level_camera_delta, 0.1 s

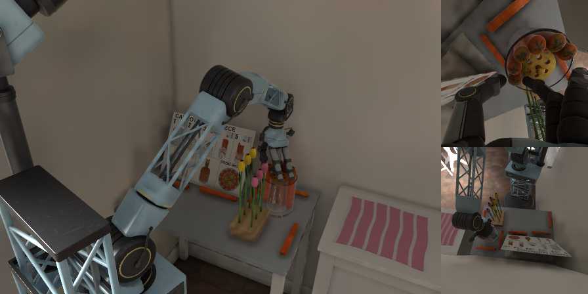R 212 874 1325, -9 99 -8, 46 -3 -88, 32, tips 0 -29 176, 30 116 165, 0 27 178, -30 124 157. Base. Camera 1806, 1 51 86, 100 -2 0

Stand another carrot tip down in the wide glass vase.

R500498500500500500501t500500500i500506495m500500500r500501499
